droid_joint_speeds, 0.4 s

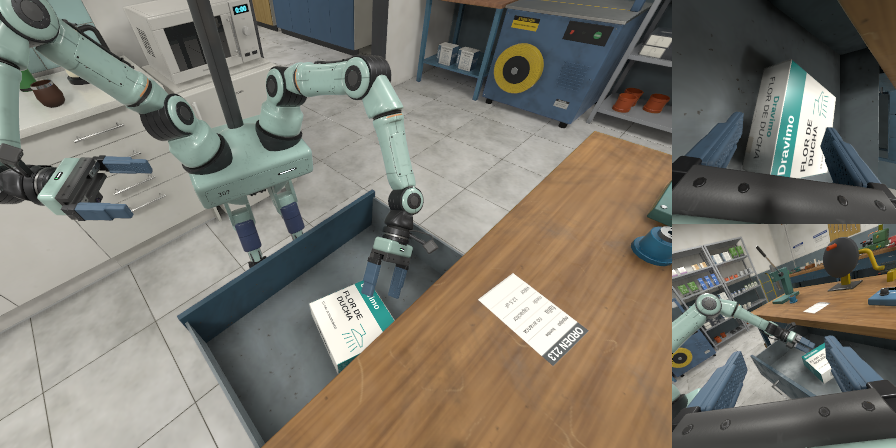R joints 32 8 -10 113 66 90 52, 349 -259 1112, 44 89 -11, 88 -45 -15, 94. L joints 10 57 -4 80 72 32 111, 586 124 793, 49 -60 -64, -2 -74 67, 94. Torso joints 337. Camera 899 -128 1439, -63 29 -72, 47 88 -5

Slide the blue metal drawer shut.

[0.00, 0.00, 0.00, 0.00, 0.00, 0.00, 0.00, 0.00, -0.29, -0.73, -0.14, 0.79, -0.12, -0.27, 0.19, 0.38, 0.000]
